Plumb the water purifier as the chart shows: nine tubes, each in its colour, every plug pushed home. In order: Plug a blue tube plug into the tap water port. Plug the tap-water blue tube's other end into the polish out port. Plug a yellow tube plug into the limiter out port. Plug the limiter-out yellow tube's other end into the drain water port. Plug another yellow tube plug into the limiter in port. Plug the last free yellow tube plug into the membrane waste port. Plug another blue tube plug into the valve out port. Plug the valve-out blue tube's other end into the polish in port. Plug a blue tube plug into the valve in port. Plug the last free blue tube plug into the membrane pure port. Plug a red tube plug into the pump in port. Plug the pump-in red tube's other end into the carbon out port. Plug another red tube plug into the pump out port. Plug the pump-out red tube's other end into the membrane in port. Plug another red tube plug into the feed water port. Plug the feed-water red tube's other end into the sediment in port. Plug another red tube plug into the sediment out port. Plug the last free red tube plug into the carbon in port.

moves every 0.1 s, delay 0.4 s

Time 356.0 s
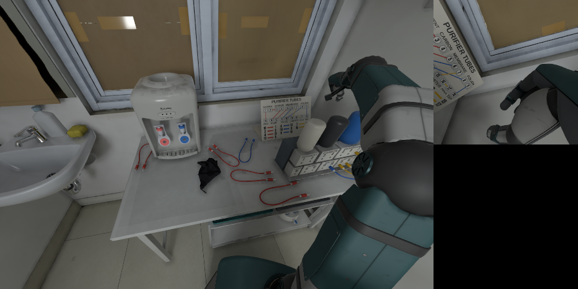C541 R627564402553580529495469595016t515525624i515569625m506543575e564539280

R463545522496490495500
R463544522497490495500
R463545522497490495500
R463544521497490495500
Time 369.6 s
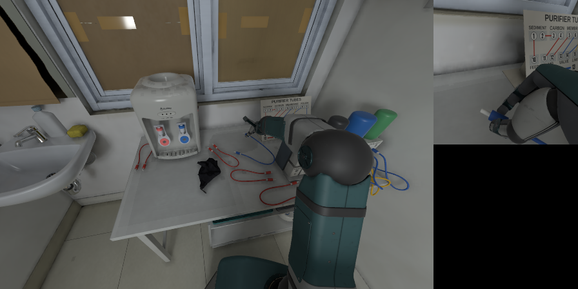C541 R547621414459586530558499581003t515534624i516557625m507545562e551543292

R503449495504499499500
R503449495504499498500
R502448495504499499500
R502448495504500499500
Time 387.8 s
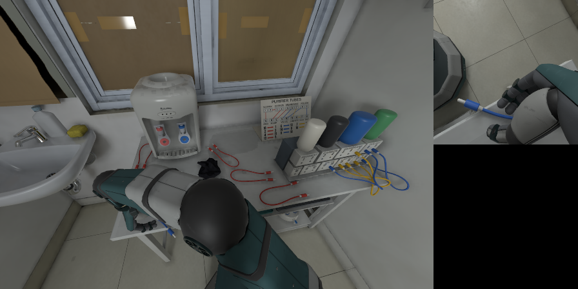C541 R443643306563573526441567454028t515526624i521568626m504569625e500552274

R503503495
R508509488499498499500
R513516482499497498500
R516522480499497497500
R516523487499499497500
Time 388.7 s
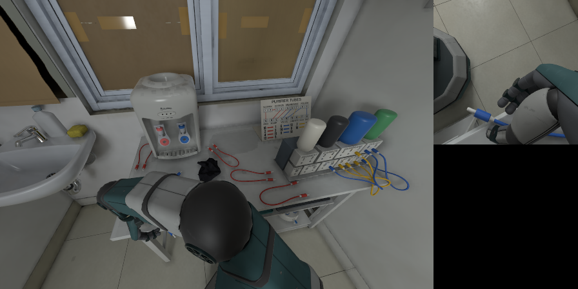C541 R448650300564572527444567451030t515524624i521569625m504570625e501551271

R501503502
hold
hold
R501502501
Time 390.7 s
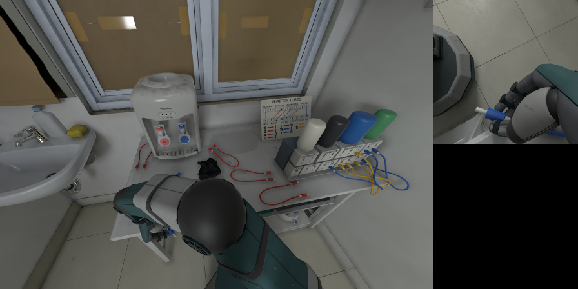C541 R453659302566571525444568452010t515533624i521558626m504556626e499553274

hold
R501486497t501513496i499491497m501496498
R501471494t502516495i499489496m501495498
R502456492i499488496
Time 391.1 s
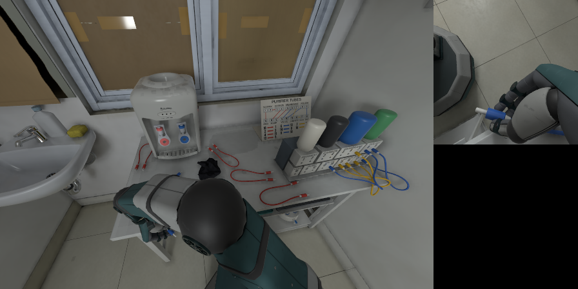C541 R453659302566571525444568452009t515534624i522558626m504556625e499553274

R501446491501501500500t502514495i499489496
R500441492501504500500t502512496i499490497
R499441493501506500500t502514496
R498441495502508500500t502515495i499488496
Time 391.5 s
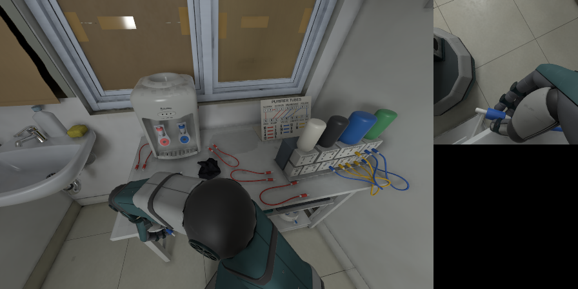C541 R453651300565571525444568453008t515535624i522558626m504556625e502550272

R499440495502509500500t503516494m500494497
R499440496502509501500
R499441495502509502500t502517494
R500440495503509503500
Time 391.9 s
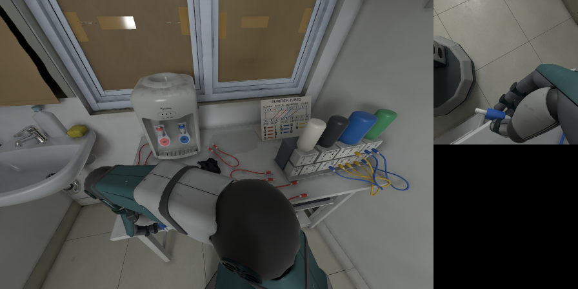C541 R453625297566571523441568458008t515534624i522558626m504556626e511543267

R502440494503509504500
R504440494504509506500
R505440494504509508500
R511442492504510508500
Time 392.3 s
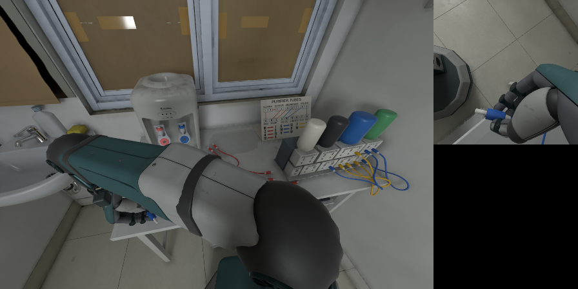C541 R453599295567573517434568468007t515535624i522558626m504556625e517540264

R518448490503512507500
R532465487501515502500
R545486484498518495500
R551507485496518490500
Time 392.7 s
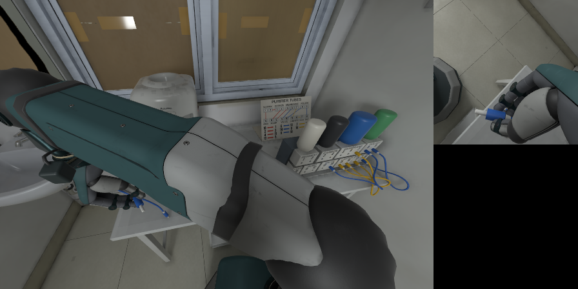C541 R455574292561579512424562482007t514535624i522558626m504556625e523537261

R551521489495518487500
R551528496494521485500
R551529503494523485500
R552530509494527485500
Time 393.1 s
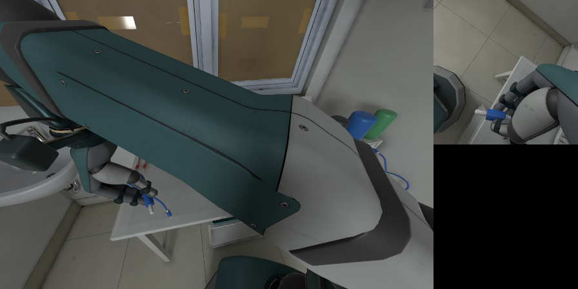C541 R470562285562578498422562501007t514535624i522558626m504556625e535534256

R552530513493530485500
R550528516493532486500
R548526518493534487500
R546522517494535489500
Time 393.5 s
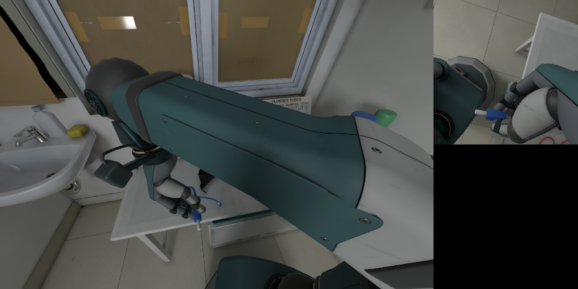C541 R493573284572563470439578517007t514535624i522558626m504556625e548532251

R544518516496535491500
R543514514497535492500
R543510513498535493500
R542507513499536493500
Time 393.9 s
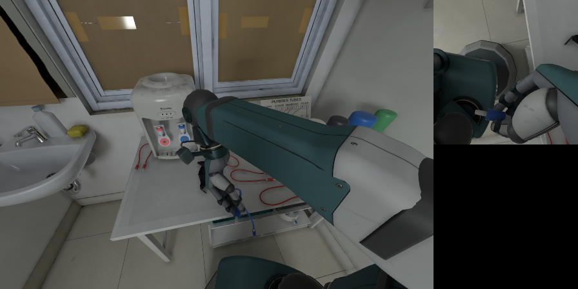C541 R515583290558544431469590531007t514535624i522558626m504556625e551532248

R542504513500536493500
R543501513502536494500
R544498512503535493500
R545496511503535493500
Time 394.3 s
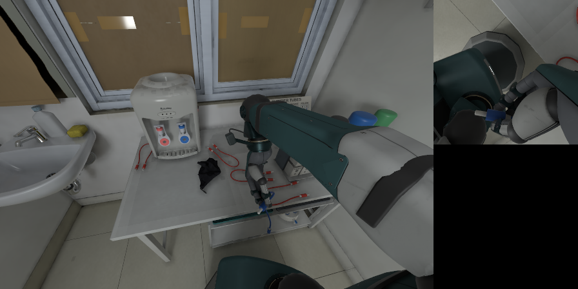C542 R534588296517536408497593536007t514535624i522557626m504556625e550532247

R546496511503535492500
R548495511504535491500
R550494510505535490500
R551493510507534488500
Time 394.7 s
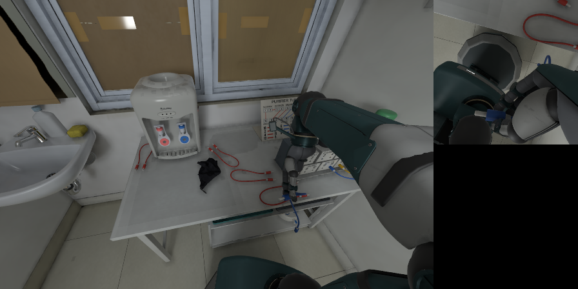C541 R553588301470538413525592532007t514535624i522557626m504556625e549532248

R552493510508533487500
R553494510509531486500
R555496510510529485500
R555501511512526484500
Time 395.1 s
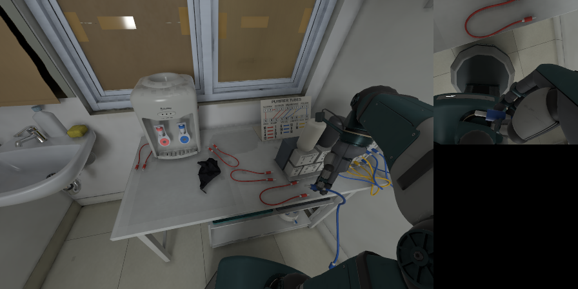C541 R574585306436549442550585517007t514535624i522557626m504556625e550532251

R554506511514522483500
R553512512514517483500
R553518513515514483500
R551524516514512483500
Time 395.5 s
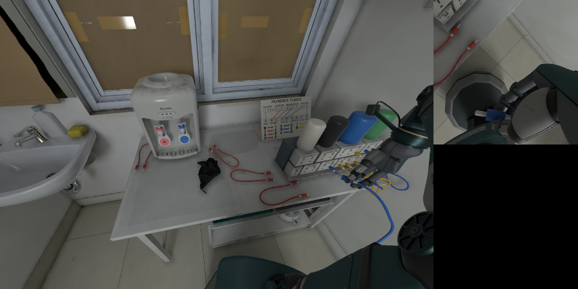C541 R598584310430569482570572501007t514535624i522557626m504556625e552532253

R548529518514510483500
R545534521513509485500
R541538524513508487500
R534543526511506489500
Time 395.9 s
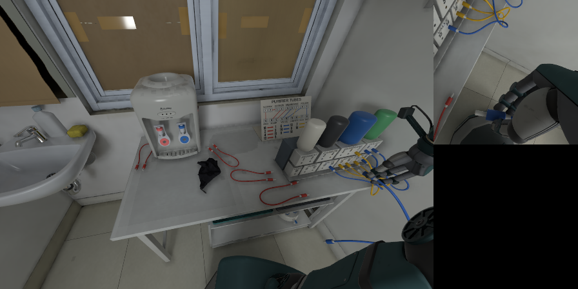C541 R622590317448584513584553494007t514535624i522557626m504556625e553532253

R527546525509504491500
R518550524507501494500
R511552524504499496500
R505552523502497498500
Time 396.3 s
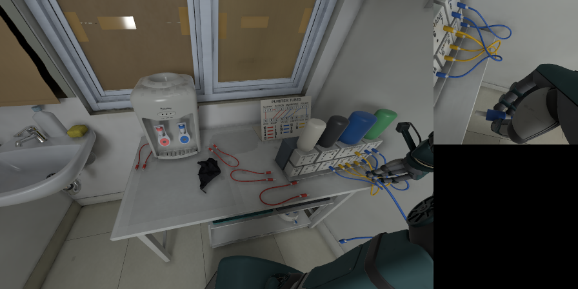C541 R640604328468588534592537491007t514535624i522557626m504556625e558533257

R501551524501496499500
R499547528501495499500
R498541531501495499500
R498531530500495500500
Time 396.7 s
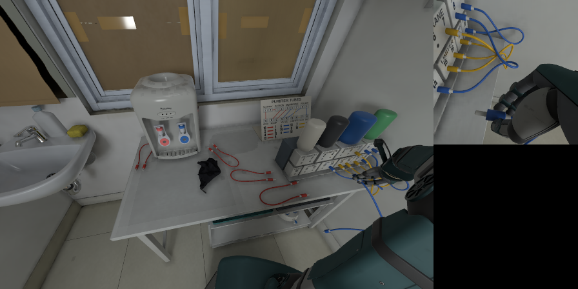C541 R647625339474587541595531493007t514535624i522557626m504556625e567535264

R499522526500496500500
R500516520
R500511514501498500500
R500505508t502512497i498491497m500495498
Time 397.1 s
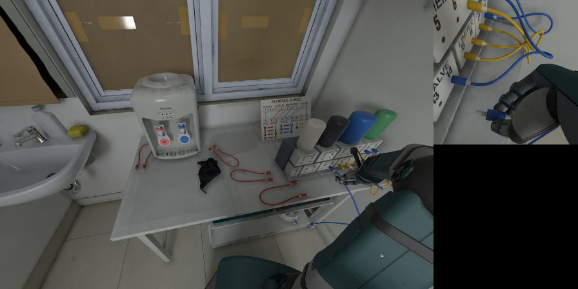C542 R646643351472587540595531500007t514535624i522557626m504556625e577541275

R500502502
R500500500500500500500
hold
hold
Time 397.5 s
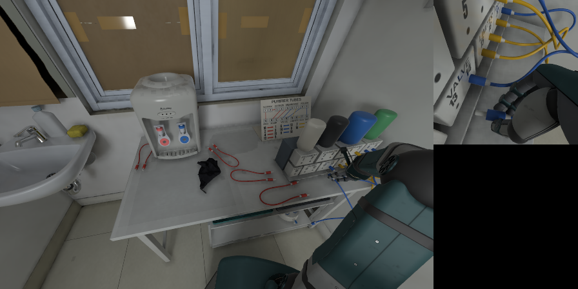C541 R646649359470587539595531504007t514535624i522558626m504556625e582546282

hold
hold
hold
hold
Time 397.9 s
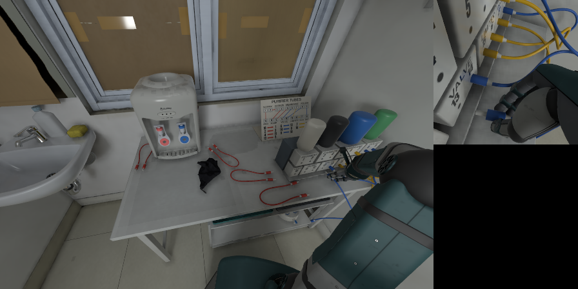C541 R646649359470587539595531504008t514534624i521558626m503556626e582546283

hold
hold
hold
hold
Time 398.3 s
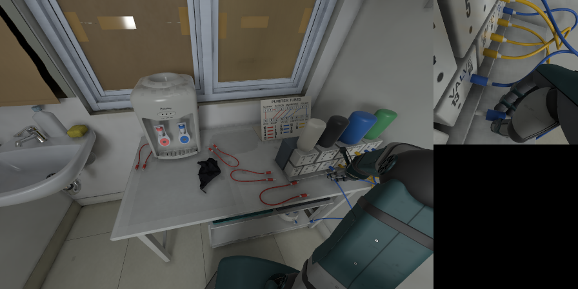C541 R646649359470587539595531504008t514534624i521558626m503556626e582546283

hold
hold
hold
hold
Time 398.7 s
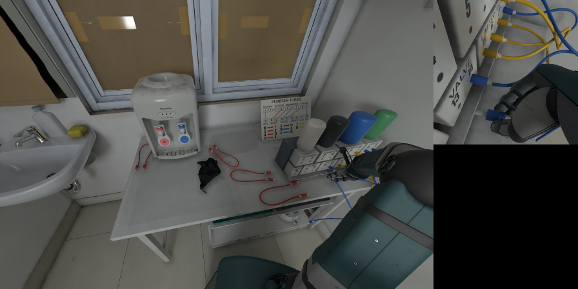C541 R646649359470587539595531504008t514534624i521558626m503556626e582546283

hold
hold
hold
hold
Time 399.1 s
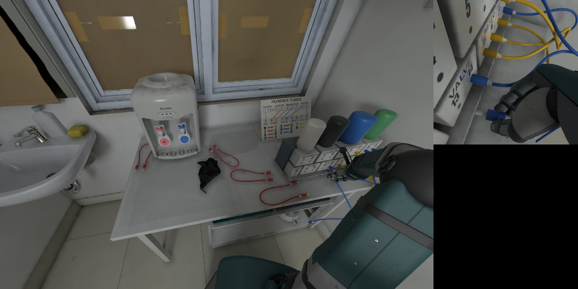C541 R646649359470587539595531504008t514534624i521558626m503556626e582546283

hold
hold
hold
hold
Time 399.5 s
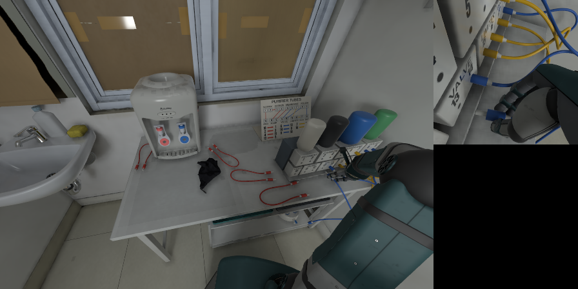C541 R646649359470587539595531504008t514534624i521558626m503556626e582546283

hold
hold
hold
hold
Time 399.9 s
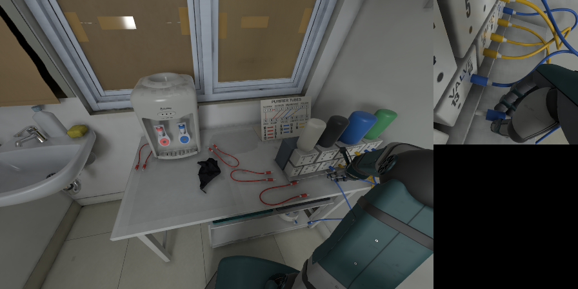C541 R646649359470587539595531504008t514534624i521558626m503556626e582546283

hold
R499500502502501498500
R498500505505502497500
R497500507506502497500
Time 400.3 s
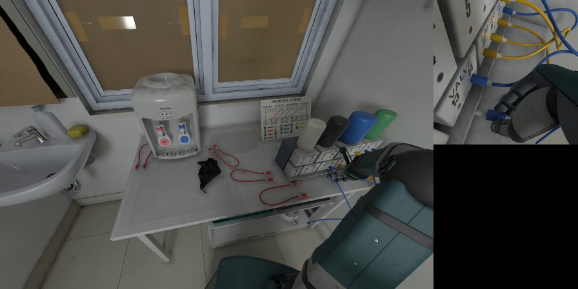C541 R646649359470587539595531504008t514534624i521558626m503556626e582546283

R497500507506502497500
R497501507506502497500
R497501507506501497500
R498501506504501498500
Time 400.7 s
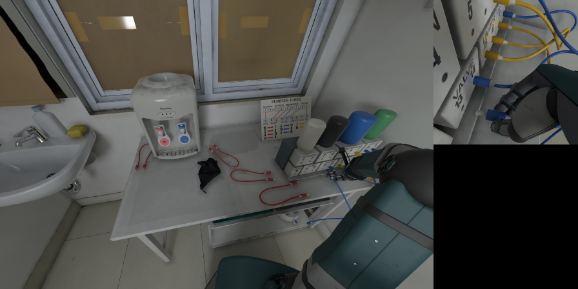C541 R646649360473586543596528503008t514534624i521558626m503556626e582546283

R499500504502500499500
R500500504
R500500504500499500500
R499499503
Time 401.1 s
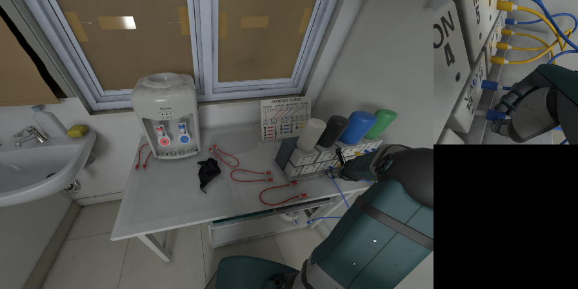C541 R645650364478583551597524503008t514534624i521558626m503556626e581545283

R499499503t503514496i500490497m501494498
Rt504516495i499488496m501494497
Rt504517494i499487495m501493497
hold
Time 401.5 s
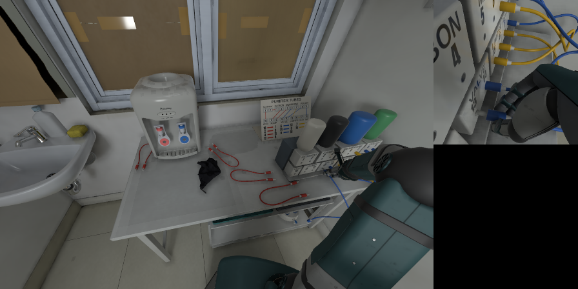C541 R645650365478583552597523504008t513534624i521558626m503556626e581546284

hold
hold
hold
hold
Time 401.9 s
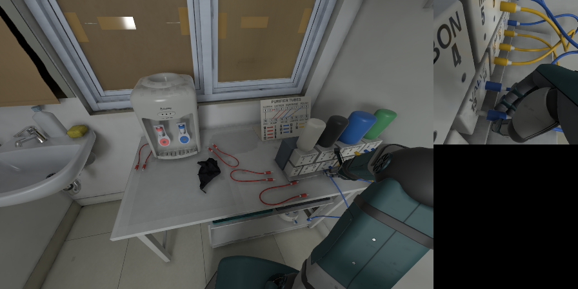C541 R645650365478583551597523504007t513535624i521558626m504556626e581546284

hold
hold
hold
hold
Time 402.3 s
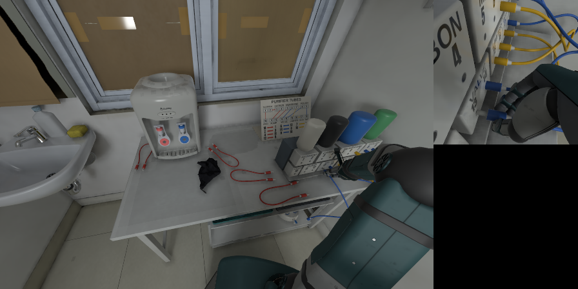C541 R645650365478583551597523504007t513535624i521558626m504556626e581546284

hold
hold
hold
hold
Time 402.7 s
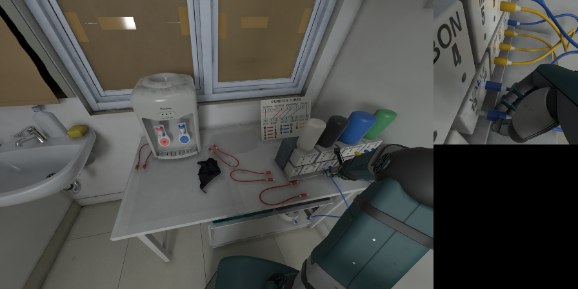C541 R645650365478583551597523504007t513535624i521558626m504556626e581546284

hold
hold
R499499499504500496500
R498499496507499492500
hold
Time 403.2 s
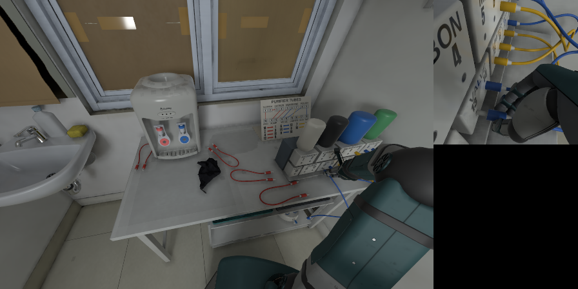C541 R645650365478583551597523504007t513535624i521558626m504556626e581546284

R499500501t503512497i499490497m501495498
R500500504
R499500505500499500500
Rt503515495i499489496m500494497
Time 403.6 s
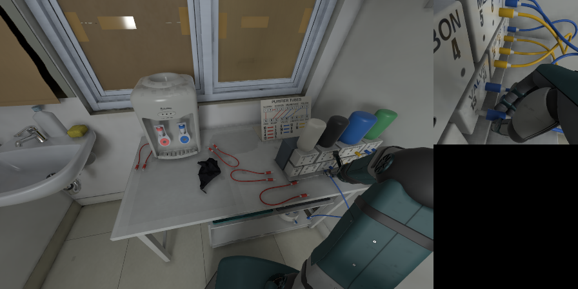C541 R645649364483581556598516506007t514535624i521558626m504556626e580545283

Rt503517495i499488496m500493497
Rt504518494i499487495m500492496
hold
hold
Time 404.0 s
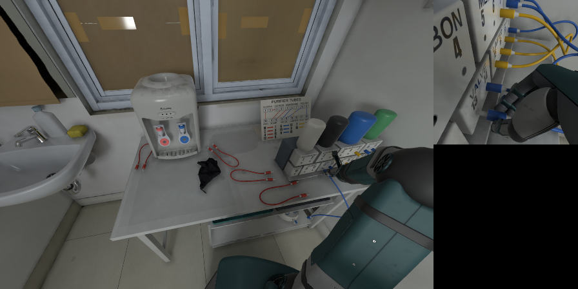C541 R644650365483581556598516507008t513535625i521558626m504557626e580545283

Ri500487495
hold
hold
hold
